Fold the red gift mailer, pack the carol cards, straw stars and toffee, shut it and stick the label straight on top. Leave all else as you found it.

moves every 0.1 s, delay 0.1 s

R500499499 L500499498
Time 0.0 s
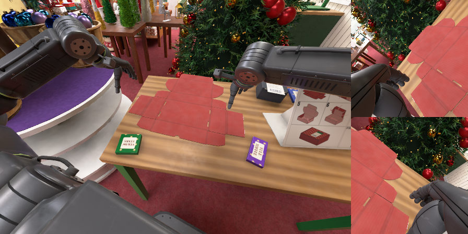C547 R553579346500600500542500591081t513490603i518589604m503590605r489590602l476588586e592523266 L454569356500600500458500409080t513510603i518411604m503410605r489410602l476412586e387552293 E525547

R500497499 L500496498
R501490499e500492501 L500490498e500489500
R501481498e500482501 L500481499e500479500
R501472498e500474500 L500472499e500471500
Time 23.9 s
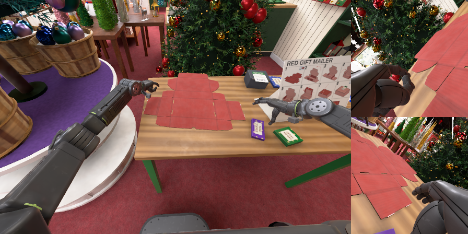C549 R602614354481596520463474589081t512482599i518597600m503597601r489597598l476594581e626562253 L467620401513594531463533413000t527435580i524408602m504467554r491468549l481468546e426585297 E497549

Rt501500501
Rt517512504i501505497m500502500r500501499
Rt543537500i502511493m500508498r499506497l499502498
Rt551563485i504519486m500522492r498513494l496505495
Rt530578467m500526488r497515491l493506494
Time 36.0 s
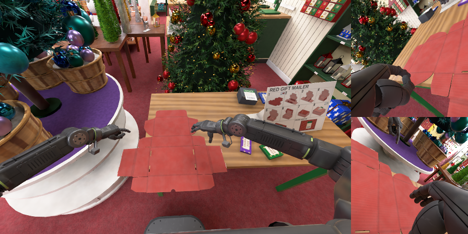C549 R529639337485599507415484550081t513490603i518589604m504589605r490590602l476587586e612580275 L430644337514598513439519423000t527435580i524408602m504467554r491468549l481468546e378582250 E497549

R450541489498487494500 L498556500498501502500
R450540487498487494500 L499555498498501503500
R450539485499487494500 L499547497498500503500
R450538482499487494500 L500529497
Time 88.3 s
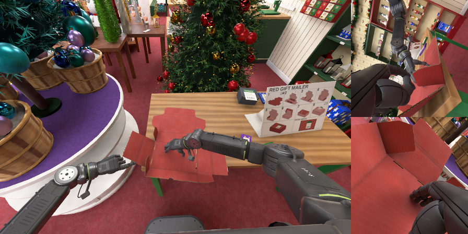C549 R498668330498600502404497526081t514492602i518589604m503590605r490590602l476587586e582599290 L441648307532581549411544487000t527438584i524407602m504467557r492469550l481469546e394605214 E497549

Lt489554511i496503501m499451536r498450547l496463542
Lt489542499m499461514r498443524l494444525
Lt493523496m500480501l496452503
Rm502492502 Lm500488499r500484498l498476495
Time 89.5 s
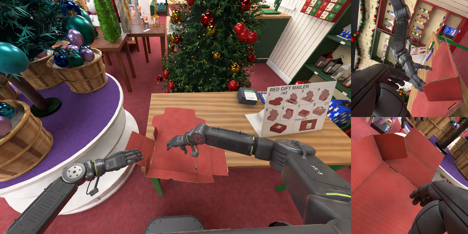C549 R504658330499600499403499526081t513490603i518589604m505586606r490590602l476587586e590592289 L454640309540575552415551491080t513510603i518411604m504410605r489410602l477412586e396609217 E497549

R552492513500505494500 L517488506
R553493512500505493500 L507495502
R553492511500505493500
R543493508500503494500
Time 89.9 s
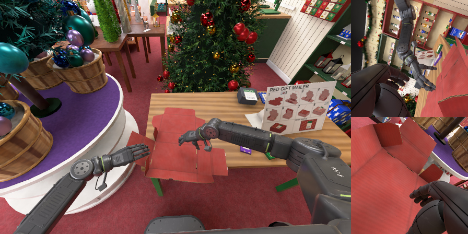C549 R520656334505600499405505531081t513489603i518589604m503590605r490590602l476587586e596588287 L460636312543572555417555493080t513510603i518411604m504410605r489410602l477412586e398610219 E497549

R526495505
hold
hold
hold
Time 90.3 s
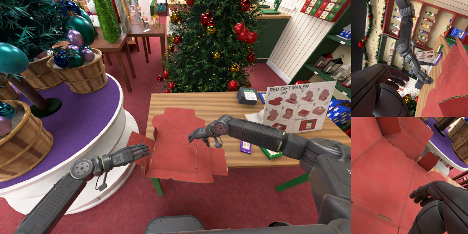C549 R531654337510600499406510533081t513489603i518589604m503590605r490590602l476587586e601585284 L460636312543572555417555494080t513510603i518411604m504410605r489410602l477412586e398611219 E497549

hold
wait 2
R501500498 L500500498
hold
hold
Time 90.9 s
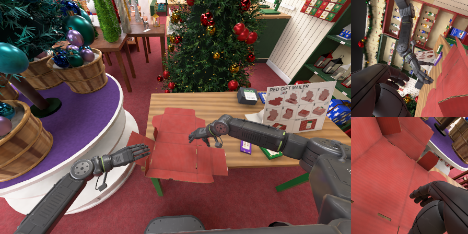C549 R531654337510599499406510533081t513489603i518589604m503590605r490590602l476587586e601585284 L460637311543572555417555494080t513510603i518411604m504410605r489410602l477412586e398610218 E497549

R501500499
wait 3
Rt514508502i500505498m500503500
Rt540533498i502516492m500512497r499506498l499502499
Rt549558483i503522486m500522493r498513495l496507495
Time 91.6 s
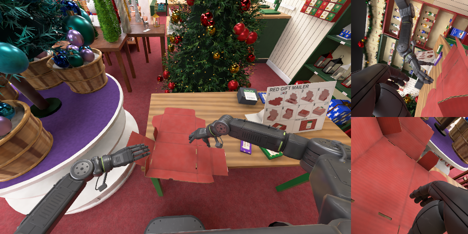C549 R531654337510599499406510533081t522494605i518593603m503592605r489590602l476587586e601585284 L460637311543572555417555494080t513510603i518411604m504410605r489410602l477412586e398610219 E497549

Rt531573466i504524481m500529486r497523487l493512490
Rt496568462i503517484m500525485r497521486l492512489
Rt482543474i502509490r498514489
Rt486516491i501503497m500505495r499507493
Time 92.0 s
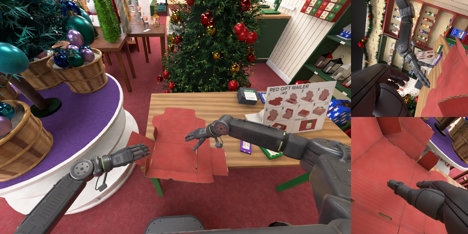C549 R531654337510599499406510533032t561576568i522618585m503625590r486615589l469598578e601585284 L460637311543572555417555494080t513510603i518411604m504410605r489410602l477412586e398610219 E497549

Rt493502501i501500500m500495504
Rt495494508i501492507m501455518r501481512l499496502
Rt490489513i502486511m501416499r504434512l505464512
Rt483485512i502483512m501420463r506416479l512436494
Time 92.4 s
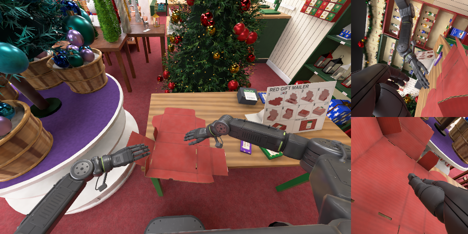C549 R531654337510599499406510533012t547581569i523613589m504597604r486606594l467596579e601585284 L460637311543572555417555494080t513510603i518411604m504410605r489410602l477412586e398610219 E497549

Rt483488508i501482510m501456450r504440450l513441465
Rt488492503m500490467r502479455l514473459
Rt494497501l504496475
Rt499498500m500500496l499500492
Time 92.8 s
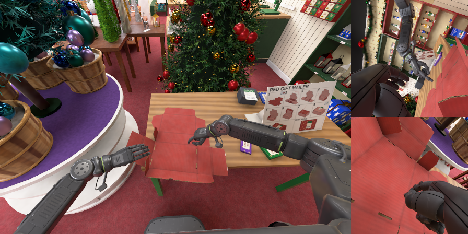C549 R531654337510599499406510533000t528567580i525594601m504534556r491531552l482531551e601585284 L460637311543572555417555494080t513510603i518411604m504410605r489410602l477412586e398610219 E497549

R502501500500501500500l500500498 L503501501
R516506502501505500500r500500499l500501499e506496496 L516506514496501501500
R532511504501510499500t500499500i500500501 L530512528492502502500
R545515506501514499500 L543516538489503505500
